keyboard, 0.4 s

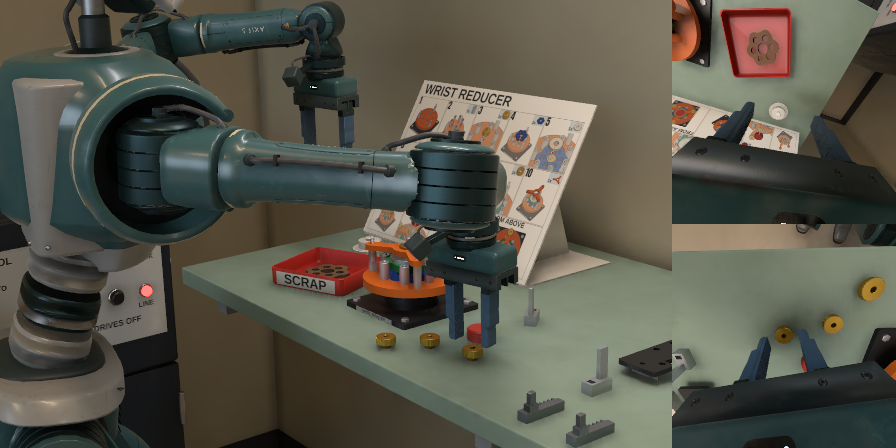R 157 517 1354, 1 100 0, -73 0 69, 40. L -26 362 1808, 1 100 0, -66 0 75, 80. Base. Camera 554, -1 26 97, 100 4 0

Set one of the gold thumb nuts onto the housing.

R> f14
